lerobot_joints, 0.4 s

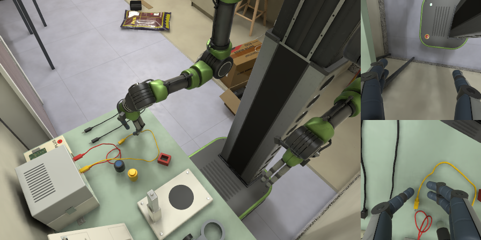R joints -2 -11 111 -34 -81 -114, 426 -266 39, 3 4 -100, -45 89 2, 25, tips 0 -22 146, 12 20 147, -12 20 146. L joints 1 -58 141 0 -111 -1, 93 220 71, 20 0 -98, -98 0 -20, 126, tips 0 75 145, 12 -74 147, -12 -74 147. Torso joints 634. Base. Camera 624 283 873, -38 -46 -81, -81 59 4
{"right_j1.pos": -1.6, "right_j2.pos": -11.4, "right_j3.pos": 111.3, "right_j4.pos": -33.8, "right_j5.pos": -80.7, "right_j6.pos": -114.3, "right_grip.pos": 20, "right_thumb_x.pos": 0.0, "right_thumb_y.pos": -22.3, "right_thumb_z.pos": 145.6, "right_index_x.pos": 11.5, "right_index_y.pos": 19.7, "right_index_z.pos": 146.6, "right_middle_x.pos": -11.5, "right_middle_y.pos": 19.8, "right_middle_z.pos": 146.5, "left_j1.pos": 0.6, "left_j2.pos": -57.7, "left_j3.pos": 140.6, "left_j4.pos": -0.1, "left_j5.pos": -111.5, "left_j6.pos": -0.6, "left_grip.pos": 100, "left_thumb_x.pos": 0.0, "left_thumb_y.pos": 75.2, "left_thumb_z.pos": 145.4, "left_index_x.pos": 11.5, "left_index_y.pos": -74.1, "left_index_z.pos": 146.5, "left_middle_x.pos": -11.5, "left_middle_y.pos": -74.1, "left_middle_z.pos": 146.5, "t1.pos": 634.5, "forward.pos": 0.0, "left.pos": 0.0, "turn_left.pos": 0.0}

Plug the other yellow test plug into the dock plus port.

{"right_j1.pos": -3.0, "right_j2.pos": -6.3, "right_j3.pos": 106.8, "right_j4.pos": -32.0, "right_j5.pos": -78.2, "right_j6.pos": -114.7, "right_grip.pos": 20, "right_thumb_x.pos": 0.0, "right_thumb_y.pos": -22.2, "right_thumb_z.pos": 145.8, "right_index_x.pos": 11.5, "right_index_y.pos": 20.4, "right_index_z.pos": 146.8, "right_middle_x.pos": -11.5, "right_middle_y.pos": 19.7, "right_middle_z.pos": 147.1, "left_j1.pos": 0.6, "left_j2.pos": -57.7, "left_j3.pos": 140.6, "left_j4.pos": -0.1, "left_j5.pos": -111.5, "left_j6.pos": -0.6, "left_grip.pos": 100, "left_thumb_x.pos": 0.0, "left_thumb_y.pos": 75.2, "left_thumb_z.pos": 145.4, "left_index_x.pos": 11.5, "left_index_y.pos": -74.1, "left_index_z.pos": 146.5, "left_middle_x.pos": -11.5, "left_middle_y.pos": -74.1, "left_middle_z.pos": 146.5, "t1.pos": 634.5, "forward.pos": 0.0, "left.pos": 0.0, "turn_left.pos": 0.0}
